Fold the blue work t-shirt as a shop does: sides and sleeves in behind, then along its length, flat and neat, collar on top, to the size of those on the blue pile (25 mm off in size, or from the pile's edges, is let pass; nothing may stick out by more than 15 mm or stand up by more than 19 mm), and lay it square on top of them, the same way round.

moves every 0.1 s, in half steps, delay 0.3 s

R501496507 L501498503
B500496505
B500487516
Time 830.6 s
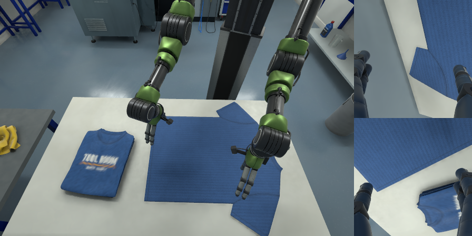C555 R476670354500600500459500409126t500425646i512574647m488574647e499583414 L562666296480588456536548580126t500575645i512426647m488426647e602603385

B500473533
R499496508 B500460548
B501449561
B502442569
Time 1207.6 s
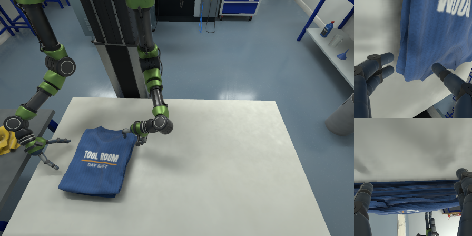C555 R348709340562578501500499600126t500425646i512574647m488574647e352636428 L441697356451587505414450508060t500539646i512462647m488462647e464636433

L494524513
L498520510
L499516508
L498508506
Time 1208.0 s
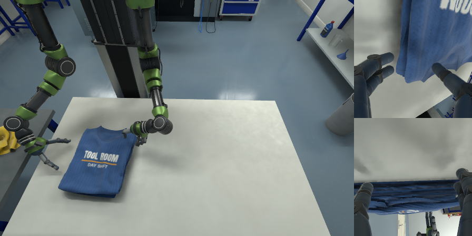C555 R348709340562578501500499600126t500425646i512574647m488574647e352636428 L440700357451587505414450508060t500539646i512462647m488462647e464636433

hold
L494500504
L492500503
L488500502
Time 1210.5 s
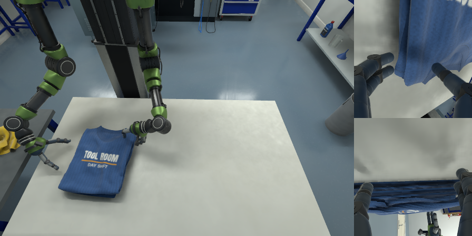C555 R348709340562578501500499600126t500425646i512574647m488574647e352636428 L439703359450587505414450508060t500539646i512462647m488462647e464636435

hold
hold
L501496503
L501492503
L499484502
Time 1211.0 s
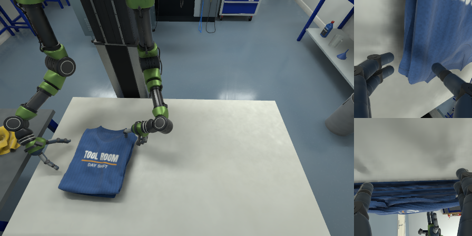C555 R348709340562578501500499600126t500425646i512574647m488574647e352636428 L441703359451587505414450508060t500539646i512462647m488462647e464636434

L497476503499500497500
L494470504
L491468505500500496500
L489470506500500496500
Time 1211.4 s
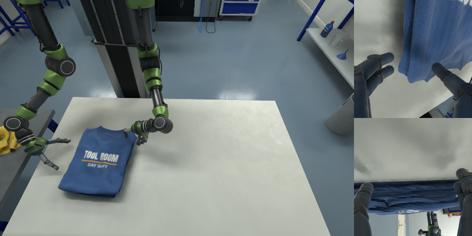C555 R348709340562578501500499600126t500425646i512574647m488574647e352636428 L441702359451587505414450508060t500539646i512462647m488462647e463636435

L484476506500500496500
L477482508500500496500
L470486509500500496500
L464490508500500496500
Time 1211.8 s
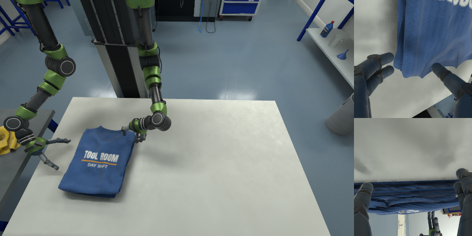C555 R348709340562578501500499600126t500425646i512574647m488574647e352636428 L439697360453588505412453508060t500539646i512462647m488462647e463635437

L459492509500500496500
L458492506498500495500
L462494508
L471498507499500497500
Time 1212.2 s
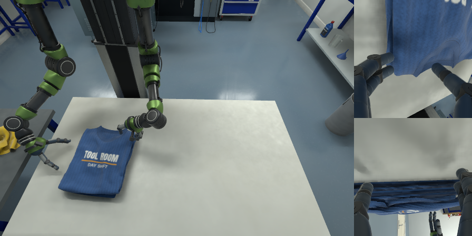C555 R348709340562578501500499600126t500425646i512574647m488574647e352636428 L435695361455589505411455508060t500539646i512462647m488462647e464635440

L481502505499500497500
L488512503499500497500
L492522503
L495530502499500497500
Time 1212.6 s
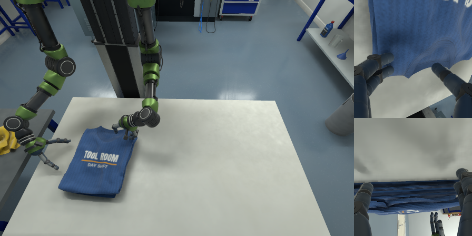C555 R348709340562578501500499600126t500425646i512574647m488574647e352636428 L429694361458590504410457509060t500539646i512462647m488462647e465635442

L497532501
L499526502
L499520502
hold
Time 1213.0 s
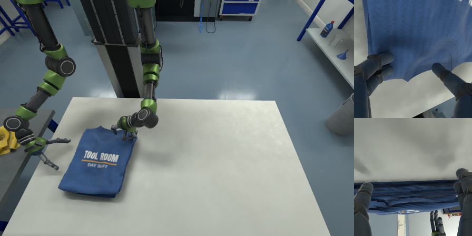C555 R348709340562578501500499600126t500425646i512574647m488574647e352636428 L428698361459591504409459509060t500539646i512462647m488462647e466635442

L497506501
L495504502
L490504502
L490504502
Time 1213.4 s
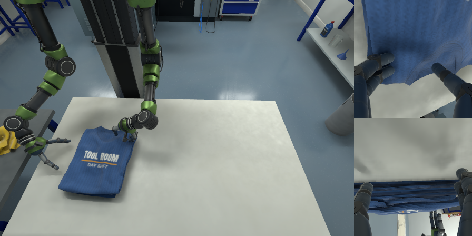C555 R348709340562578501500499600126t500425646i512574647m488574647e352636428 L428700361460591504409459509059t500539646i512463646m488463646e466635441

L488504503i500499501m500498501
L488504503
L488502503
L489504504
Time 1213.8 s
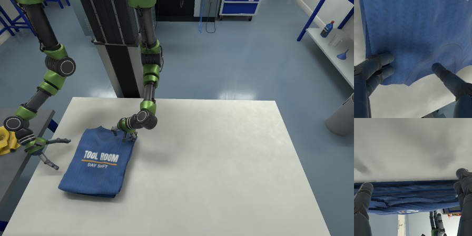C555 R348709340562578501500499600126t500425646i512574647m488574647e352636428 L427701361460592504409460509059t500539646i512462646m488463646e466635441

L490504502
hold
hold
Li500501500
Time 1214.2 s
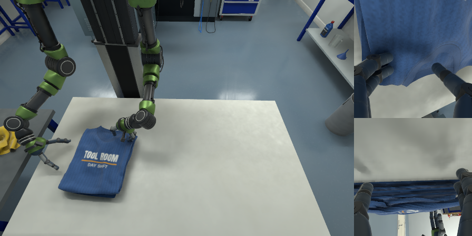C555 R348709340562579501500499600126t500425646i512574647m488574647e352636428 L425700361460592503409460509061t500539646i512461647m488461647e467635441

Lm500501500
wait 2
L498500504
L498496504m500501501
L498486504
L498478504m500502500
L501472503i500501500m500502500
